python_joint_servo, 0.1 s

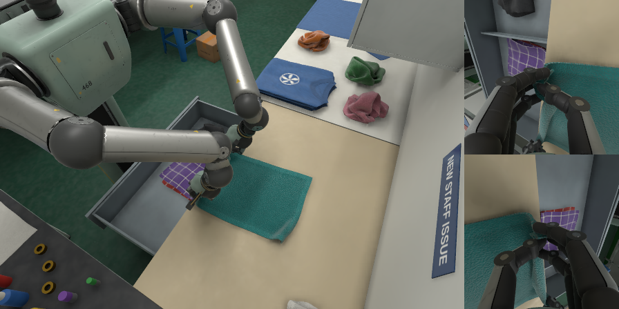R joints 97 7 -125 67 -74 42 -34, 513 -85 833, -43 3 -90, -90 -1 43, 0, tips 0 -2 142, 23 -3 142, 0 16 149, -23 -3 142. L joints 99 10 -127 69 -74 43 -36, 512 121 839, -45 -2 -90, 90 0 -45, 0, tips 0 2 141, 23 3 142, 0 -16 149, -23 -3 145. Torso joints 693. Base. Camera 832 -357 1592, -32 49 -81, 87 49 -4
right.servo_j([1.700, 0.115, -2.177, 1.170, -1.292, 0.741, -0.588])
right.gripper.move(0.000)
right.move_thumb(0.000, -0.002, 0.142)
right.move_index(0.023, -0.003, 0.142)
right.move_middle(0.000, 0.016, 0.149)
right.move_ring(-0.023, -0.003, 0.142)
left.servo_j([1.727, 0.177, -2.209, 1.212, -1.300, 0.751, -0.626])
left.gripper.move(0.000)
left.move_thumb(0.000, 0.002, 0.141)
left.move_index(0.023, 0.003, 0.142)
left.move_middle(0.000, -0.016, 0.149)
left.move_ring(-0.023, -0.003, 0.145)
torso.move(0.693)
base.move(0.000, 0.000, 0.000)

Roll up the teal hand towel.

right.servo_j([1.687, 0.031, -2.285, 1.041, -1.289, 0.881, -0.661])
right.move_thumb(0.000, 0.013, 0.132)
right.move_index(0.023, -0.005, 0.141)
right.move_middle(0.000, -0.007, 0.140)
right.move_ring(-0.023, -0.005, 0.141)
left.servo_j([1.714, 0.089, -2.319, 1.082, -1.294, 0.893, -0.701])
left.move_thumb(0.000, -0.012, 0.133)
left.move_index(0.023, 0.004, 0.142)
left.move_middle(0.000, 0.005, 0.140)
left.move_ring(-0.023, 0.004, 0.141)
